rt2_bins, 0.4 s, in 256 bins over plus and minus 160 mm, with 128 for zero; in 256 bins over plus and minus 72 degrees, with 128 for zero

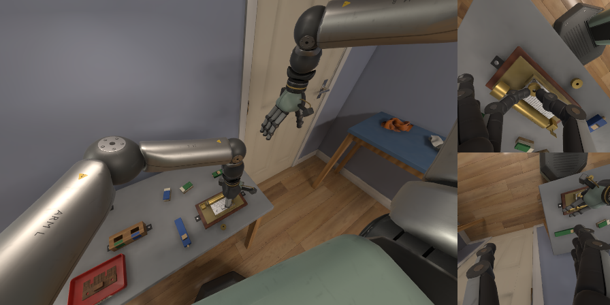R 502 -379 351, 0 0 -100, 0 100 0, 126, tips 0 -75 145, 23 74 147, 0 74 147, -23 74 147. L 432 -149 67, 0 1 -100, -77 64 0, 8, tips 0 12 143, 23 -97 134, 0 -13 145, -23 -96 135. Base. Camera 132 -30 697, 66 -23 -71, -34 -94 0

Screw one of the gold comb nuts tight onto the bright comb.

0 128 128 128 128 128 128 0 128 128 128 128 128 128 128 128 128 128 128 128 127 128 127 128 128 44 255 128 128 128 128 130 129 128 128 129 128 129 128 128 128 128
